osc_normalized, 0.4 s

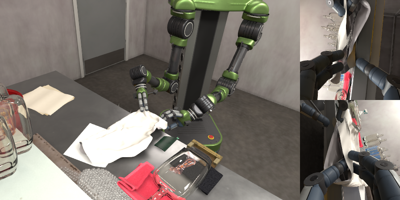R 507 -458 789, 100 2 -10, 10 -20 97, 0, tips 0 -6 146, 12 5 147, -12 4 147. L 574 -374 767, 32 -94 10, 3 -9 -100, 19, tips 0 19 145, 12 -18 147, -12 -17 147. Camera 1350 -570 1403, -83 13 -55, 11 99 7

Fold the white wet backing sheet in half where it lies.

[0.000, 0.000, 0.000, 0.000, 0.000, 0.000, 1.00, 0.000, 0.000, 0.000, 0.000, 0.000, 0.000, 0.000, 0.000, 0.000, 0.033, -0.086, -0.001, 0.000, 0.000, 0.000, 0.70, 0.000, 0.000, 0.000, 0.000, 0.000, 0.000, 0.000, 0.000, 0.000]
